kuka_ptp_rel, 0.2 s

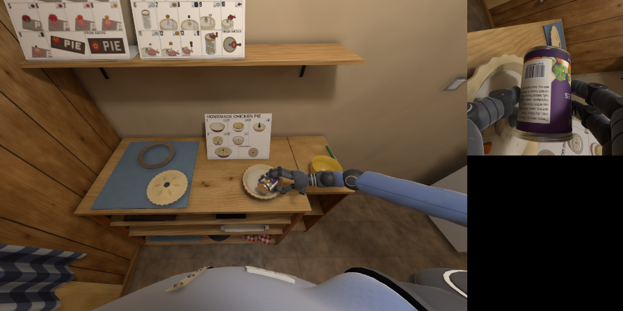R joints 37 72 -73 114 -17 28 57, 570 -199 129, 14 94 -32, 29 27 92, 59, tips 0 -41 176, 15 40 178, -15 40 178. Torso joints 863. Base. Head 0 49. Camera 133 -9 836, 66 0 -75, 0 -100 -1

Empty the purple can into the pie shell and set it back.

PTP_REL {A1 -1.22, A2 -1.08, A3 0.62, A4 -2.54, A5 1.16, A6 5.58, A7 3.80}
GRIP(44.4)
